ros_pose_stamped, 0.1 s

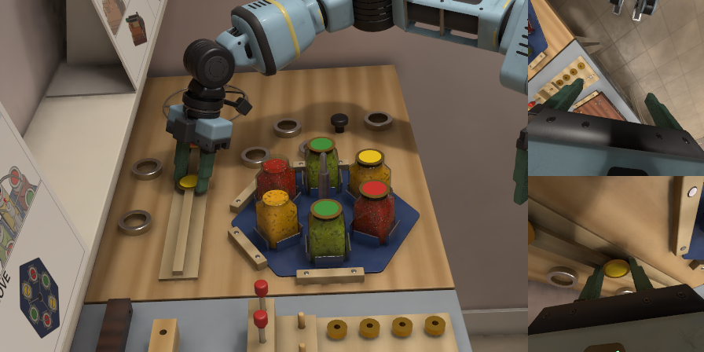R 498 -678 23, 34 3 -94, -10 99 -1, 46. L 431 -32 252, 0 0 -100, 0 100 0, 110. Base. Camera 1119 285 805, -52 -64 -57, -74 66 -6
right_pose: {position: {x: 0.4979, y: -0.6784, z: 0.0228}, orientation: {x: -0.051, y: 0.984, z: 0.006, w: 0.173}}
right_gripper: {position: 0.0456}
left_pose: {position: {x: 0.4309, y: -0.0318, z: 0.2521}, orientation: {x: -0.001, y: 1.000, z: -0.001, w: 0.001}}
left_gripper: {position: 0.1100}
base: {forward: 0.0000, left: 0.0000, turn_left: 0.000}

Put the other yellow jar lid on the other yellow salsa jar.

right_pose: {position: {x: 0.4979, y: -0.6784, z: 0.0258}, orientation: {x: -0.051, y: 0.984, z: 0.006, w: 0.173}}
right_gripper: {position: 0.0430}
base: {forward: -0.0001, left: 0.0000, turn_left: 0.000}
